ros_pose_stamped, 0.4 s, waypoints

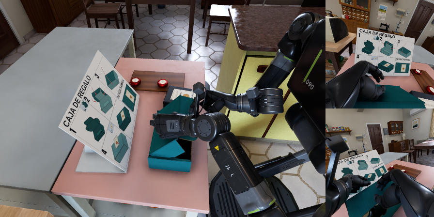R 409 -38 197, 75 22 -62, 42 -88 20, 15, tips 15 32 124, 24 61 125, 7 62 125, -10 40 66, -21 39 59. L 516 -47 172, 8 -74 -67, -99 -11 0, 14, tips 15 -33 124, 24 -61 125, 6 -61 125, -10 -41 65, -22 -39 59. Base. Camera 523 415 687, -1 -70 -71, -100 3 -2
right_pose: {position: {x: 0.4094, y: -0.0376, z: 0.1969}, orientation: {x: -0.867, y: -0.241, z: -0.436, w: 0.006}}
right_gripper: {position: 0.0146}
right_thumb: {thumb_x: 0.0152, thumb_y: 0.0319, thumb_z: 0.1240}
right_index: {index_x: 0.0236, index_y: 0.0614, index_z: 0.1253}
right_middle: {middle_x: 0.0068, middle_y: 0.0617, middle_z: 0.1252}
right_ring: {ring_x: -0.0098, ring_y: 0.0404, ring_z: 0.0660}
right_little: {little_x: -0.0214, little_y: 0.0389, little_z: 0.0593}
left_pose: {position: {x: 0.5162, y: -0.0474, z: 0.1724}, orientation: {x: 0.681, y: -0.609, z: 0.304, w: 0.272}}
left_gripper: {position: 0.0137}
left_thumb: {thumb_x: 0.0149, thumb_y: -0.0326, thumb_z: 0.1239}
left_index: {index_x: 0.0237, index_y: -0.0614, index_z: 0.1254}
left_middle: {middle_x: 0.0059, middle_y: -0.0612, middle_z: 0.1255}
left_ring: {ring_x: -0.0098, ring_y: -0.0406, ring_z: 0.0655}
left_little: {little_x: -0.0215, little_y: -0.0394, little_z: 0.0591}
base: {forward: 0.0000, left: 0.0000, turn_left: 0.000}

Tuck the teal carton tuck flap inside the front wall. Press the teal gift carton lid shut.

right_pose: {position: {x: 0.4032, y: -0.0365, z: 0.1398}, orientation: {x: -0.866, y: -0.240, z: -0.437, w: 0.007}}
right_gripper: {position: 0.0151}
right_thumb: {thumb_x: 0.0153, thumb_y: 0.0318, thumb_z: 0.1240}
right_index: {index_x: 0.0236, index_y: 0.0620, index_z: 0.1253}
right_middle: {middle_x: 0.0059, middle_y: 0.0617, middle_z: 0.1251}
right_ring: {ring_x: -0.0099, ring_y: 0.0406, ring_z: 0.0655}
right_little: {little_x: -0.0213, little_y: 0.0390, little_z: 0.0592}
left_pose: {position: {x: 0.4937, y: -0.0440, z: 0.1564}, orientation: {x: 0.681, y: -0.608, z: 0.305, w: 0.271}}
left_gripper: {position: 0.0138}
left_thumb: {thumb_x: 0.0150, thumb_y: -0.0329, thumb_z: 0.1239}
left_index: {index_x: 0.0236, index_y: -0.0612, index_z: 0.1253}
left_ring: {ring_x: -0.0099, ring_y: -0.0407, ring_z: 0.0653}
left_little: {little_x: -0.0213, little_y: -0.0394, little_z: 0.0591}
